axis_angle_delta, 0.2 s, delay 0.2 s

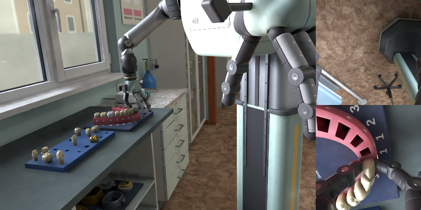R 186 -542 70, -1 1 -100, -55 84 1, 13, tips 0 -16 144, 23 78 145, 0 15 146, -23 77 145. L 353 433 312, 0 0 -100, 0 -100 0, 126, tips 0 76 145, 23 -74 147, 0 -74 147, -23 -74 147. Base. Camera 613 668 403, -41 -88 -24, -90 43 -7

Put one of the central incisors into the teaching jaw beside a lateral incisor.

right position: 0.0 0.0 0.1; gripper: 2.1; thumb: 0.0 -0.5 0.0; index: 0.0 0.0 0.0; middle: 0.0 0.5 0.0; ring: 0.0 0.1 0.0
left position: 0.0 0.0 0.0
base: 0.0 0.0 0.0
